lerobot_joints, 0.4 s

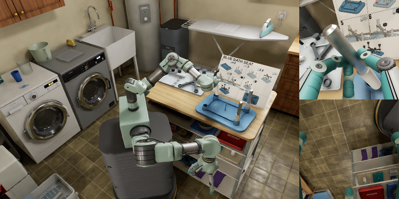R joints 3 134 -6 110 -75 89 74, 334 -457 963, 0 0 -100, 0 100 0, 142, tips 0 -82 147, 71 41 147, -71 41 147. L joints 131 11 -130 90 -146 119 0, 625 230 1037, 53 74 -41, 85 -50 18, 13, tips 0 24 152, 4 -7 145, -8 -7 148. Torso joints 179. Base. Camera 68 -1017 1952, 5 78 -63, 99 -13 -9
{"right_j1.pos": 2.9, "right_j2.pos": 133.7, "right_j3.pos": -6.4, "right_j4.pos": 109.9, "right_j5.pos": -74.7, "right_j6.pos": 88.9, "right_j7.pos": 74.3, "right_grip.pos": 100, "right_thumb_x.pos": 0.0, "right_thumb_y.pos": -81.8, "right_thumb_z.pos": 146.7, "right_index_x.pos": 70.7, "right_index_y.pos": 40.8, "right_index_z.pos": 146.7, "right_middle_x.pos": -70.7, "right_middle_y.pos": 40.8, "right_middle_z.pos": 146.7, "left_j1.pos": 130.7, "left_j2.pos": 10.5, "left_j3.pos": -129.9, "left_j4.pos": 89.9, "left_j5.pos": -146.0, "left_j6.pos": 119.3, "left_j7.pos": 0.2, "left_grip.pos": 9, "left_thumb_x.pos": 0.0, "left_thumb_y.pos": 24.1, "left_thumb_z.pos": 152.4, "left_index_x.pos": 3.8, "left_index_y.pos": -7.4, "left_index_z.pos": 145.4, "left_middle_x.pos": -8.2, "left_middle_y.pos": -6.5, "left_middle_z.pos": 148.1, "t1.pos": 178.8, "forward.pos": 0.0, "left.pos": 0.0, "turn_left.pos": 0.0}

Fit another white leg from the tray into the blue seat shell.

{"right_j1.pos": 2.9, "right_j2.pos": 133.7, "right_j3.pos": -6.4, "right_j4.pos": 110.0, "right_j5.pos": -74.7, "right_j6.pos": 88.9, "right_j7.pos": 74.4, "right_grip.pos": 100, "right_thumb_x.pos": 0.0, "right_thumb_y.pos": -81.8, "right_thumb_z.pos": 146.7, "right_index_x.pos": 70.7, "right_index_y.pos": 40.8, "right_index_z.pos": 146.8, "right_middle_x.pos": -70.7, "right_middle_y.pos": 40.8, "right_middle_z.pos": 146.8, "left_j1.pos": 130.0, "left_j2.pos": 2.8, "left_j3.pos": -136.6, "left_j4.pos": 87.1, "left_j5.pos": -147.5, "left_j6.pos": 119.8, "left_j7.pos": -5.7, "left_grip.pos": 0, "left_thumb_x.pos": 0.0, "left_thumb_y.pos": -1.8, "left_thumb_z.pos": 142.8, "left_index_x.pos": -6.1, "left_index_y.pos": 6.0, "left_index_z.pos": 136.9, "left_middle_x.pos": 6.9, "left_middle_y.pos": 14.3, "left_middle_z.pos": 134.3, "t1.pos": 178.8, "forward.pos": -0.1, "left.pos": 0.1, "turn_left.pos": 0.0}
